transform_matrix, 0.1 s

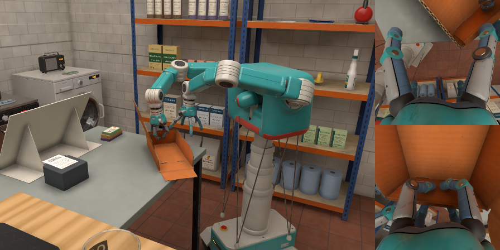R 531 -117 839, -14 1 -99, 64 -76 -9, 14, tips 0 -14 119, 14 0 118, 0 13 119, -13 0 119. L 400 -104 867, 8 -2 -100, 99 -10 9, 126, tips 0 87 115, 80 0 119, 0 -80 119, -80 0 119. Base. Camera 976 1266 1424, -37 -87 -34, -92 39 2
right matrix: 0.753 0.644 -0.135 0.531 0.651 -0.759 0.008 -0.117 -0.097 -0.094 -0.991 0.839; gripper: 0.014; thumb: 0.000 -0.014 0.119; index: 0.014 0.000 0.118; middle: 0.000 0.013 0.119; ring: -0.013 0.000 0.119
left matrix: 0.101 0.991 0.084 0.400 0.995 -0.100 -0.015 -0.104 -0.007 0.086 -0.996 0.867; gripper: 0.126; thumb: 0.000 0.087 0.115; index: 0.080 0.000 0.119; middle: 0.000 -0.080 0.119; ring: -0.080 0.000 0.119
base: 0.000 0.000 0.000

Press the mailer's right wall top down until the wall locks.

right matrix: 0.751 0.645 -0.140 0.531 0.653 -0.758 0.011 -0.117 -0.099 -0.099 -0.990 0.840; gripper: 0.015; thumb: 0.000 -0.015 0.120; index: 0.018 0.000 0.120; middle: 0.000 0.013 0.120; ring: -0.015 0.000 0.120
left matrix: 0.100 0.995 0.003 0.400 0.995 -0.100 0.003 -0.099 0.003 0.003 -1.000 0.846; thumb: 0.000 0.066 0.125; middle: 0.000 -0.081 0.118; ring: -0.079 0.000 0.119
